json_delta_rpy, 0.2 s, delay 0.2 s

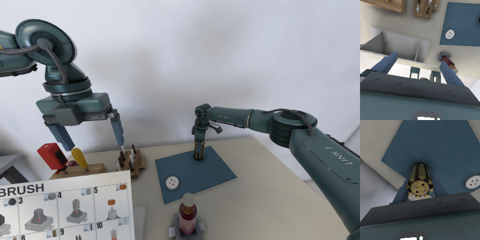R 594 -193 87, 1 0 -100, -91 42 0, 53. L 384 162 331, 0 0 -100, 0 -100 0, 110. Base. Head -9 29. Camera 119 -14 530, 86 -13 -49, -15 -99 0

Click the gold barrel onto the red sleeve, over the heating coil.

{"right": {"position": {"x": -26.5, "y": 13.8, "z": 29.6}, "rotation": {"roll": 0.1, "pitch": -0.1, "yaw": 6.1}, "grip": 0.39}}
